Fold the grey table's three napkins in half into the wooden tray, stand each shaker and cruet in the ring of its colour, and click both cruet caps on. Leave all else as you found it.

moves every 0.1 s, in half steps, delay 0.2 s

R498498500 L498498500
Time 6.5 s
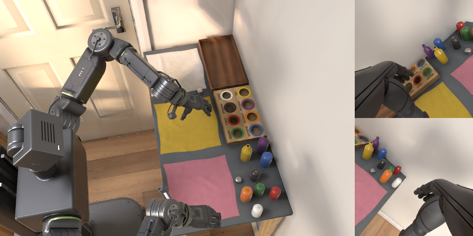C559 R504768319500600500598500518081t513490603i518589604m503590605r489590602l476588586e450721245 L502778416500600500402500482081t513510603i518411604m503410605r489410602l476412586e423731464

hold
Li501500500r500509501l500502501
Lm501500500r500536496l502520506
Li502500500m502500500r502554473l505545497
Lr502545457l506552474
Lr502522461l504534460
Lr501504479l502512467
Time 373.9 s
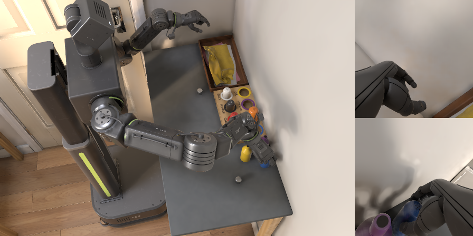C559 R570814390524597504558489419034t513512605i520558605m506559606r491534551l482533546e504733358 L514779529561579512423562486017t512481605i513439606m505464562r492466555l482467550e416812524

hold
hold
Rr500501498l500501499
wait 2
R498482500
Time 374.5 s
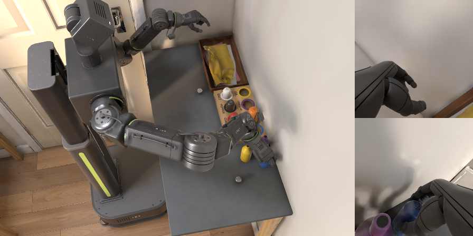C559 R570814390524597504558489419034t513512605i520558605m505559605r492535548l482535543e504733358 L514779529561579512423562486017t512481605i513439606m505464562r492466555l482467550e416812524

R496466500
R496446500
R494432500
R492418499498500500500t500512498i499494499r500501500e485458487
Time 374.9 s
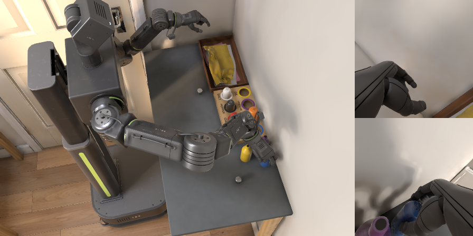C559 R570811390524597505558489419034t513512605i520558605m505559605r492536547l482535543e503732358 L514779529560579512423562486017t512481605i513439606m505464562r492466555l482467550e416812524

R490408501t500514498m500493498e483454487
R487402507t500516497i499493498m500492497e483450491
R484404519i499492498e484454495
R481416537500498500500e491454511
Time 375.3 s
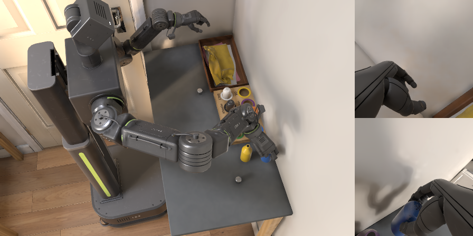C559 R569798390524597504558489419034t513512605i519557605m505559605r492536547l482535543e501726355 L514779529561579512423562486017t512481605i513439606m505464562r492466555l482467550e416812524

R482434555500496500500e499450534
R480456573500494500500e508456551
R481472585500492500500e513458567
R483486593500492500500e516466577
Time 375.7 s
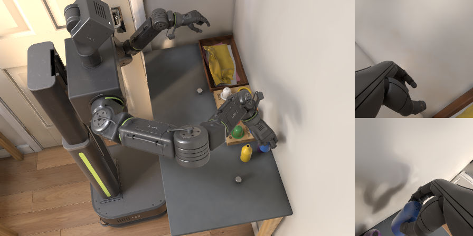C559 R566786395524597504559489420033t512512604i519557605m505559605r492536547l482535543e499718356 L514779529561579512423562486017t512481605i513439606m505464562r492466555l482467550e416812524

R483496593e517474584
R487508591e517480592
R489518587e517488594
R496532576
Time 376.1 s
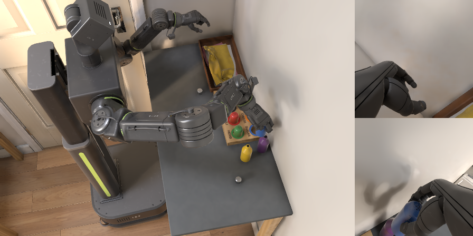C559 R564783410524597505561489422033t512512604i519557605m505559605r492536547l482535543e501712367 L514779530560579512423562485017t512481605i513439606m505464562r492466555l482467550e416812524

R501546560
R505556541
R504562524
R503560510
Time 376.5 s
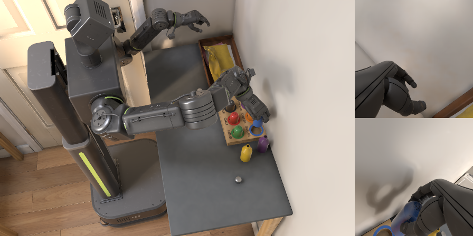C559 R563789422524597505562489422033t512512604i519557605m505559605r492536547l482535543e504712380 L513779530560579512423562485017t512481605i513439606m505464562r492466555l482467550e416812524

R502556504
R500548500
R498540498
R498526498
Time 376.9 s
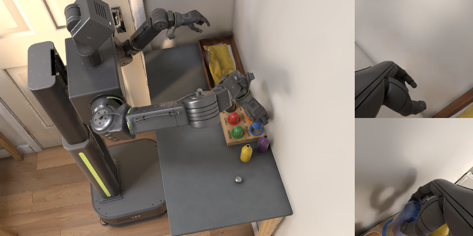C559 R564799425524597505562489422033t512512604i519557605m505559605r492536547l482535543e507719385 L514779530561579512423562485017t512481605i513439606m505464562r492466555l482467550e416812524

hold
R496504500
hold
hold
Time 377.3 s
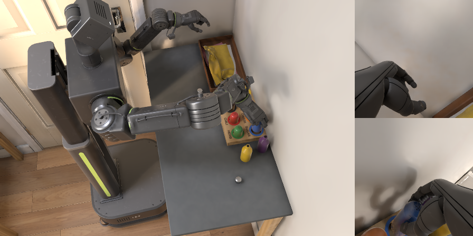C559 R565803424524597505562489422033t512512604i519557605m505559605r492536547l482535543e508722386 L514779530561579512423562485017t512481605i513439606m505464562r492466555l482467550e416812524

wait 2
R500502498
R500504498
R500506498
R498506498
